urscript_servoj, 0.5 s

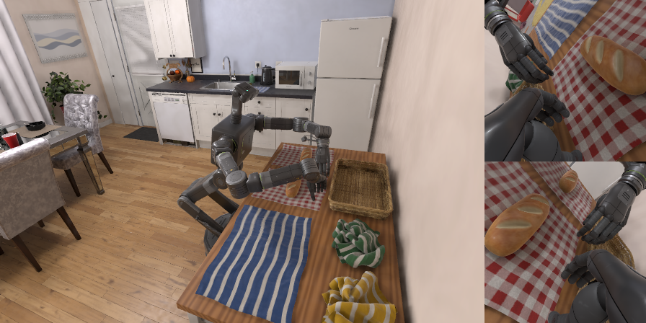R joints 95 54 -72 79 114 -80 -68, 565 -277 918, 17 0 -98, 2 100 0, 52, tips 15 14 124, 21 80 125, 4 80 125, -12 81 122, -27 83 109. L joints 97 12 -76 73 96 -66 -36, 568 -81 919, 18 0 -98, 1 100 0, 52, tips 15 -14 124, 21 -80 125, 4 -81 125, -12 -81 122, -28 -83 109. Torso joints 184. Base. Camera 674 -1342 1674, -36 80 -48, 92 38 -6
servoj([1.6507, 0.9464, -1.2497, 1.3712, 1.9942, -1.3915, -1.1925]) # right
rq_move(118) # right
set_thumb([0.015, 0.014, 0.124]) # right
set_index([0.021, 0.080, 0.125]) # right
set_middle([0.004, 0.080, 0.125]) # right
set_ring([-0.012, 0.081, 0.122]) # right
set_little([-0.027, 0.083, 0.109]) # right
servoj([1.7015, 0.2065, -1.3225, 1.2687, 1.6712, -1.1534, -0.6207]) # left
rq_move(118) # left
set_thumb([0.015, -0.014, 0.124]) # left
set_index([0.021, -0.080, 0.125]) # left
set_middle([0.004, -0.081, 0.125]) # left
set_ring([-0.012, -0.081, 0.122]) # left
set_little([-0.028, -0.083, 0.109]) # left
set_torso([0.184])
set_base([0.000, 0.000, 0.0000])

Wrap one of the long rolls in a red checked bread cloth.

servoj([1.6324, 0.9425, -1.2510, 1.3680, 1.9878, -1.3753, -1.2019]) # right
rq_move(117) # right
set_ring([-0.012, 0.080, 0.122]) # right
servoj([1.6852, 0.2061, -1.3263, 1.2621, 1.6650, -1.1462, -0.6296]) # left
set_thumb([0.015, -0.013, 0.124]) # left
set_middle([0.004, -0.080, 0.124]) # left
set_ring([-0.013, -0.081, 0.122]) # left
set_base([0.000, 0.000, 0.0002])
